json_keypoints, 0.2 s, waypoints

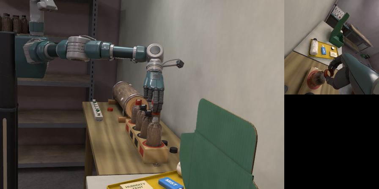R 544 -678 205, -1 -1 -100, -20 -98 1, 21, tips 15 27 124, 24 64 125, 6 63 125, -10 43 56, -22 42 51. Base. Camera 201 -1799 489, 24 95 -20, 97 -23 7
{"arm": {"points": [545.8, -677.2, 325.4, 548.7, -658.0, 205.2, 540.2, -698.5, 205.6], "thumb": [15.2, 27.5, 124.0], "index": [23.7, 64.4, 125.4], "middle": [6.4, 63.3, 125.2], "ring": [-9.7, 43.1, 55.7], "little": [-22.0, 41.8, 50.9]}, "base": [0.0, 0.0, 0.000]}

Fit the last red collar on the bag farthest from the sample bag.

{"arm": {"points": [545.0, -676.3, 323.4, 546.9, -664.0, 203.3, 541.6, -690.0, 203.5], "thumb": [17.0, 44.6, 118.9], "index": [22.7, 54.8, 122.6], "middle": [6.0, 55.0, 122.2], "ring": [-9.8, 43.3, 55.6], "little": [-21.6, 41.8, 50.8]}, "base": [0.0, -0.2, 0.000]}
